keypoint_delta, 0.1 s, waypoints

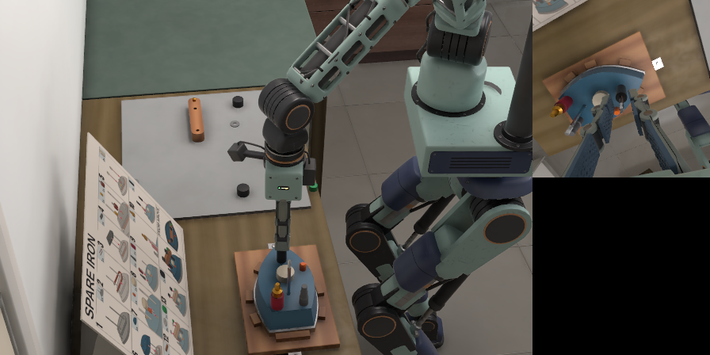R 34 1074 1061, 0 100 1, 5 -1 100, 26. Base. Camera 1988, 0 66 75, 100 -1 0

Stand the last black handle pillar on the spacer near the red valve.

R499440510502500500502500500 B500500500
